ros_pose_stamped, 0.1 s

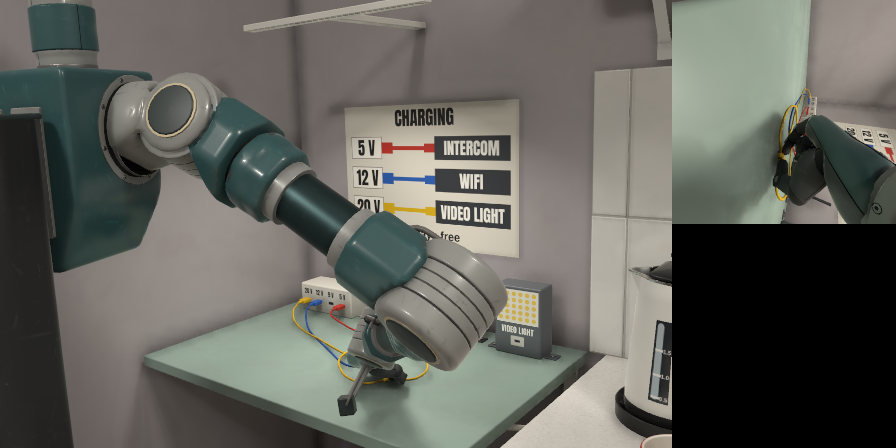R 434 -277 6, 70 -32 -64, 45 89 5, 2, tips 18 34 107, 19 57 108, 6 45 64, -10 42 57, -21 41 52. Base. Camera -595 -589 455, 92 36 -17, 35 -93 -5
pose: {position: {x: 0.4336, y: -0.2771, z: 0.0063}, orientation: {x: 0.221, y: 0.877, z: -0.078, w: 0.420}}
gripper: {position: 0.0021}
thumb: {thumb_x: 0.0176, thumb_y: 0.0336, thumb_z: 0.1066}
index: {index_x: 0.0190, index_y: 0.0567, index_z: 0.1085}
middle: {middle_x: 0.0065, middle_y: 0.0448, middle_z: 0.0643}
ring: {ring_x: -0.0098, ring_y: 0.0421, ring_z: 0.0574}
little: {little_x: -0.0213, little_y: 0.0409, little_z: 0.0522}
base: {forward: 0.0000, left: 0.0000, turn_left: 0.000}

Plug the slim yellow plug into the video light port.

pose: {position: {x: 0.4337, y: -0.2771, z: 0.0058}, orientation: {x: 0.221, y: 0.877, z: -0.078, w: 0.419}}
gripper: {position: 0.0000}
thumb: {thumb_x: 0.0177, thumb_y: 0.0366, thumb_z: 0.1046}
index: {index_x: 0.0196, index_y: 0.0526, index_z: 0.1064}
middle: {middle_x: 0.0065, middle_y: 0.0448, middle_z: 0.0644}
ring: {ring_x: -0.0099, ring_y: 0.0430, ring_z: 0.0573}
little: {little_x: -0.0209, little_y: 0.0408, little_z: 0.0522}
